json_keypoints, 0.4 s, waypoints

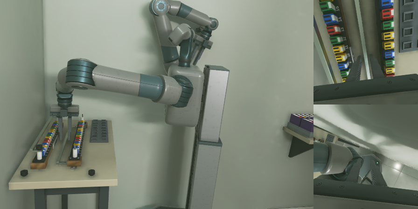R -7 -304 416, 33 -6 -94, -83 -50 -26, 30. L 611 194 28, 0 0 -100, -96 -27 0, 27. Base. Camera 106 1353 545, 5 -97 -25, -99 -8 9
{"right": {"points": [-46.5, -296.9, 529.4, 13.9, -291.2, 422.9, -27.9, -316.2, 409.8]}, "left": {"points": [611.2, 194.0, 147.8, 588.1, 187.3, 27.9, 633.4, 200.2, 27.7]}, "base": [0.0, 0.0, 0.000]}

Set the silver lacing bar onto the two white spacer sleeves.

{"right": {"points": [-46.6, -297.1, 529.3, 13.8, -291.4, 422.7, -28.1, -316.4, 409.6]}, "left": {"points": [611.2, 193.9, 134.9, 588.1, 187.2, 15.0, 633.3, 200.0, 14.8]}, "base": [0.1, 0.0, 0.000]}
